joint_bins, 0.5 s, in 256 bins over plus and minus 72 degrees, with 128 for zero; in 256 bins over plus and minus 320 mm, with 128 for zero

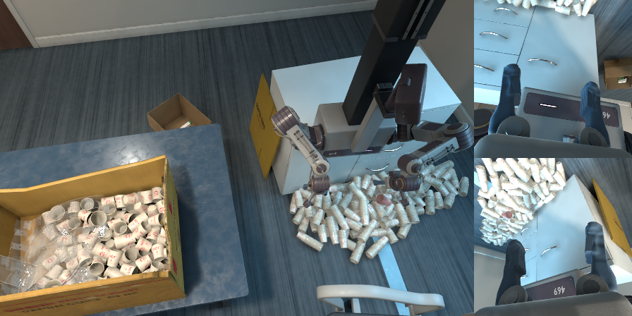R joints 170 29 22 133 32 -58 22, 242 -199 781, -29 14 -95, -42 -91 0, 72. L joints 139 18 65 110 67 -70 -2, 250 95 811, -48 1 -88, -3 -100 0, 72. Torso joints 206. Base. Camera 850 -579 2067, -53 4 -85, 10 100 -1

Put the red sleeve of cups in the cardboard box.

128 128 128 128 128 128 128 255 128 128 128 128 128 128 128 255 128 137 169 139
